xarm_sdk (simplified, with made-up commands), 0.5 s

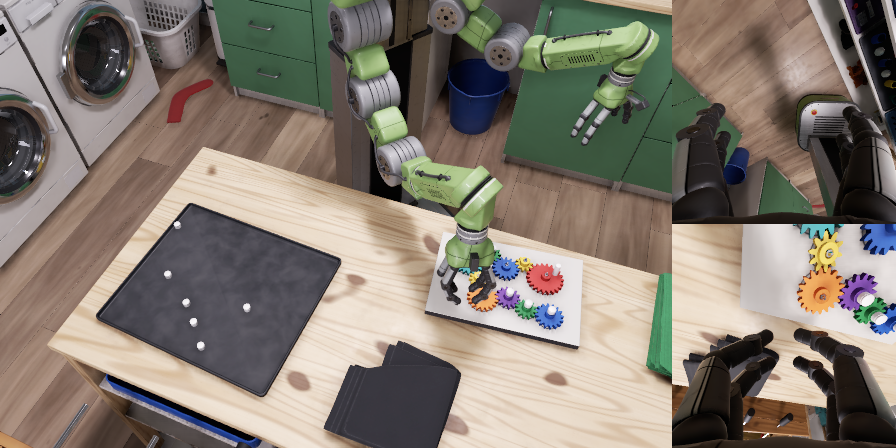R 610 -282 111, 23 -13 -97, 51 86 1, 22, tips 18 -19 146, 18 19 146, -18 18 146, -18 -18 146. L 398 350 97, 0 0 -100, 0 -100 0, 126, tips 18 74 147, 18 -74 147, -18 -74 147, -18 74 147. Base. Camera 1037 -808 1148, -55 30 -78, 52 85 -4
right.set_servo_cartesian([610.2, -281.7, 111.4, 179.7, 15.1, 149.1])
right.set_gripper_position(148)
right.move_thumb(17.9, -19.0, 146.3)
right.move_index(18.4, 19.0, 146.5)
right.move_middle(-18.4, 18.4, 146.0)
right.move_ring(-18.4, -18.2, 146.0)
left.set_servo_cartesian([397.5, 349.9, 97.0, 180.0, 0.1, 0.0])
left.set_gripper_position(850)
left.move_thumb(18.4, 74.0, 146.6)
left.move_index(18.4, -74.1, 146.5)
left.move_middle(-18.4, -74.1, 146.5)
left.move_ring(-18.4, 74.1, 146.5)
base.move(0.0, 0.0, 0.0)

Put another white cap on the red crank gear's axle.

right.set_servo_cartesian([532.9, -390.3, 111.0, 180.3, 14.6, 139.9])
right.set_gripper_position(146)
right.move_thumb(17.9, -18.3, 146.2)
right.move_index(18.4, 19.1, 146.5)
right.move_middle(-18.4, 18.5, 145.9)
right.move_ring(-18.4, -18.4, 146.0)
left.set_servo_cartesian([397.4, 350.1, 96.9, 180.0, 0.1, 0.0])
base.move(0.0, 0.1, 0.0)
